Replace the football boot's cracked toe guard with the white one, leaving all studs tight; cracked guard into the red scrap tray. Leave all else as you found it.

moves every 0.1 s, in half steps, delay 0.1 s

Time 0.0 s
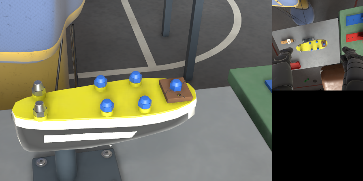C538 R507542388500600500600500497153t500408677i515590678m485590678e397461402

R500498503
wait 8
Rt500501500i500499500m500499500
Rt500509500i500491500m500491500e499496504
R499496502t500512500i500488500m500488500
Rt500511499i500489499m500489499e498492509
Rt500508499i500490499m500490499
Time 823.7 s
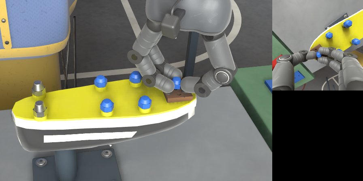C538 R521597381500600500410500544004t500485658i515512660m485512660e417464396

Rt500495500i500505500m500503500
Rt500495500i500505500m500505500
Rt500496500i500506500m500511500
Rt500498500m500510500
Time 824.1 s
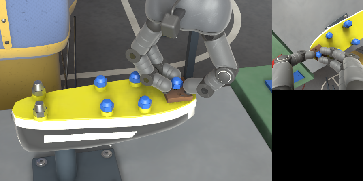C538 R521597381500600500410500543014t500479659i515517660m485515660e416464396

Rm500509500
Rm500505499
hold
Rm500498500
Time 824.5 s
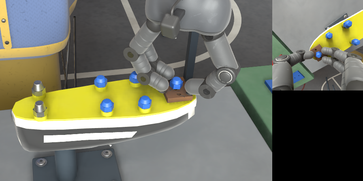C538 R521597381500600500410500543022t500478659i515520660m485525660e416464396

R500496503500504500500m500496500
R499496504500506500500t500505500i500496500
Ri500495500m500495500
R499498502500502500500i500495500m500495500
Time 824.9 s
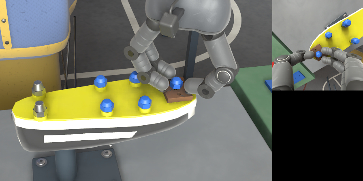C538 R521597381500600500411500546018t500480659i515519660m485521660e416464396

Rt500503500i500495500
Rt500503500i500495500m500495500
Rt500503500i500495500m500495501
Rt500498500i500495500
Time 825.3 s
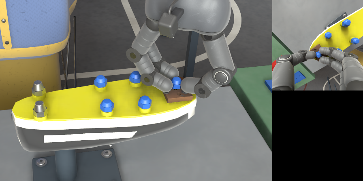C538 R521597381500600500411500546008t500484659i515513660m485516660e416464396

Ri500499500m500495500
R500498503499498502500m500494499
R500498503499496502500m500494499
R500498503500496500500t500502499i500498499m500499499
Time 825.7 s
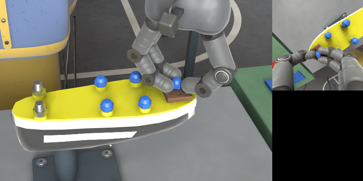C538 R520597381500600500411500545007t500482659i515511661m485511661e417464396

R502498501500496500500t500503499m500500499
Rt500501499i500500499m500502499
Rt500497500i500506500m500506500
Rt500495500i500509500m500509500
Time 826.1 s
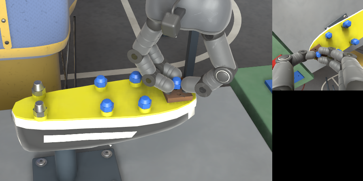C538 R521597381500600500410500544008t500483658i515512660m485513660e417464397

Ri500509500m500508500
hold
Rt500499500i500502500
hold
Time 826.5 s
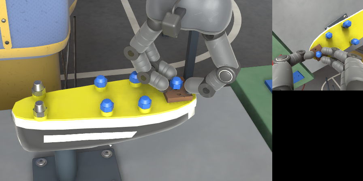C538 R521597381500600500410500544020t500478658i515521660m485521660e417464397

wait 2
R499498502498502499500
R499500502498504499500t500505500i500495500m500496500
R498498503500504500500t500506500m500495500
Ri500495500m500495500
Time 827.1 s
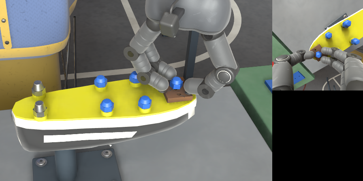C538 R520597381500600500411500545014t500482658i515517660m485518660e417464396

Rt500503500i500495500m500495500
Rt500498500i500495500m500495500
Ri500494500m500495500
Ri500494500m500495500
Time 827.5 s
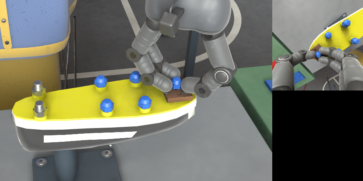C538 R520597381500600500411500546008t500482659i515512661m485512660e417464396

Ri500498500m500495500
Rt500502500i500499499m500499499
R502500501500498500500t500504499i500498498m500499498
R502500501500496500500t500505497i500497497m500498497
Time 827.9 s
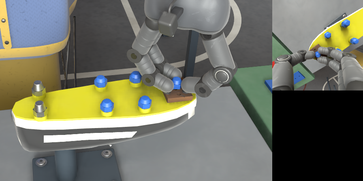C538 R520597381500600500411500545005t500483659i515510660m485511660e417464396

R502498501500496500500t500503498i500497498m500497498
Rt500499500i500499500m500499500
Rt500497501i500501501m500501501
Rt500496501i500503501m500502501
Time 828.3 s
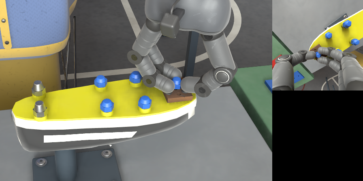C538 R520597381500600500410500544006t500483658i515510660m485511660e417464396

Rt500495500i500504500m500504500
Rt500495500i500505500m500505500
Ri500510499m500510499
Rt500500501m500508500
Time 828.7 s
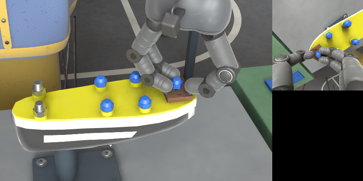C538 R521597381500600500410500544017t500477658i515516660m485517660e417464396

Rt500501500i500505500m500504500
Rt500501500i500501500
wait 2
R499498502500502500500
R499498502500504500500t500504500i500496500m500496500
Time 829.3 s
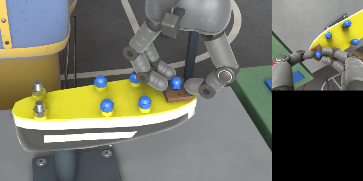C538 R521597381500600500410500544021t500478658i515521660m485521660e417464396

R499498502500504500500t500505500i500495500m500495500
Ri500495500m500495500
Rt500503500i500495500m500495500
Rt500503500i500495500m500495500
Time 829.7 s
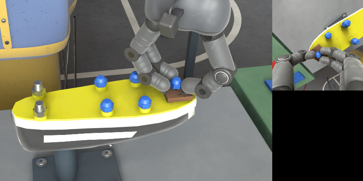C538 R520597381500600500411500546011t500483659i515515660m485516660e416464396

Rt500503500i500495500m500495500
Rt500498500i500495500m500495500
Ri500495500m500494500
Rt500500499i500500499m500497500
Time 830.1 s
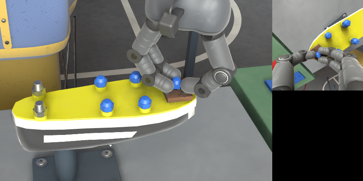C538 R520597381500600500411500546006t500483659i515511660m485512661e417464396

R502498501500498500500t500503499i500500499m500499498
R502498501500496500500t500505498i500498498m500498497
R502498501500496500500m500497498
Rt500500499i500499500m500498500
